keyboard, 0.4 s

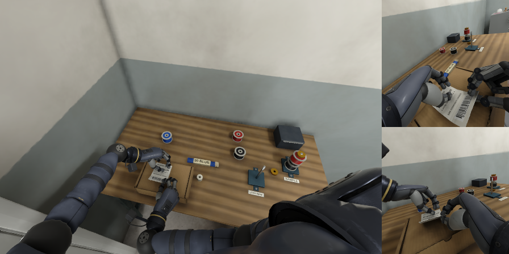R -115 697 278, -27 54 80, 77 -37 52, 2, tips 14 43 123, 21 53 123, 6 68 125, -10 40 66, -21 39 59. L -118 703 352, 38 91 -19, -75 18 -63, 13, tips 15 -33 124, 24 -61 125, 6 -62 125, -10 -40 66, -21 -39 59. Base. Head -24 50. Camera 802, 0 77 64, 100 0 0

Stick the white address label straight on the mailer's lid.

R> a3 x2 thumb 3 10 -4 index 0 -3 -2
